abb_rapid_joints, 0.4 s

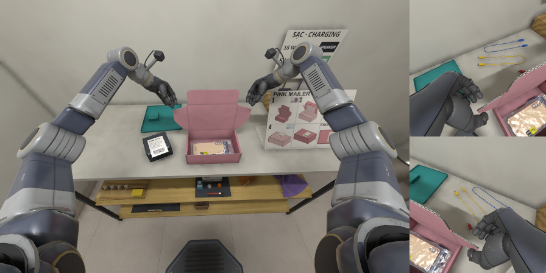R joints 35 89 -58 48 86 -86 15, 646 -235 248, -26 42 -87, 97 11 -23, 26, tips 15 26 124, 21 67 126, 4 67 125, -12 68 122, -28 70 109. L joints 26 88 -61 54 84 -81 30, 647 118 245, -26 -42 -87, -97 11 23, 26, tips 15 -26 124, 21 -67 125, 4 -67 125, -13 -68 122, -27 -70 109. Torso joints 588. Base. Camera 115 -4 590, 69 -3 -73, -4 -100 0
T_ROB_R: MoveAbsJ [35.3,88.5,-57.6,47.5,86.1,-85.6,15.3], vmax, fine, tool0;
T_ROB_R: g_MoveTo 25.7;
T_ROB_R: Set_thumb [15.2,26.5,124.4];
T_ROB_R: Set_index [21.0,67.2,125.5];
T_ROB_R: Set_middle [4.1,67.1,125.4];
T_ROB_R: Set_ring [-12.4,68.3,121.7];
T_ROB_R: Set_little [-27.7,69.8,109.4];
T_ROB_L: MoveAbsJ [26.5,88.0,-60.9,54.2,83.5,-80.7,30.0], vmax, fine, tool0;
T_ROB_L: g_MoveTo 26.5;
T_ROB_L: Set_thumb [15.2,-25.9,124.4];
T_ROB_L: Set_index [21.1,-67.5,125.4];
T_ROB_L: Set_middle [4.1,-67.4,125.3];
T_ROB_L: Set_ring [-12.9,-68.0,122.0];
T_ROB_L: Set_little [-27.4,-70.0,109.2];
Set_torso [588.3];
Set_base [0.0,0.0,0.0];

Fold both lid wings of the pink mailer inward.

T_ROB_R: MoveAbsJ [34.4,85.2,-58.4,48.9,84.5,-83.5,15.7], vmax, fine, tool0;
T_ROB_R: g_MoveTo 13.3;
T_ROB_R: Set_thumb [15.2,32.9,124.5];
T_ROB_R: Set_index [21.0,58.7,125.6];
T_ROB_R: Set_middle [4.1,60.0,125.5];
T_ROB_R: Set_ring [-12.4,61.1,121.7];
T_ROB_R: Set_little [-27.8,62.2,109.4];
T_ROB_L: MoveAbsJ [24.7,85.3,-61.9,53.5,82.0,-78.7,29.7], vmax, fine, tool0;
T_ROB_L: g_MoveTo 14.5;
T_ROB_L: Set_thumb [15.3,-32.9,124.5];
T_ROB_L: Set_index [21.2,-60.4,125.4];
T_ROB_L: Set_middle [4.1,-60.3,125.4];
T_ROB_L: Set_ring [-12.9,-59.4,122.0];
T_ROB_L: Set_little [-27.5,-62.8,109.3];
Set_base [0.1,0.0,0.0];
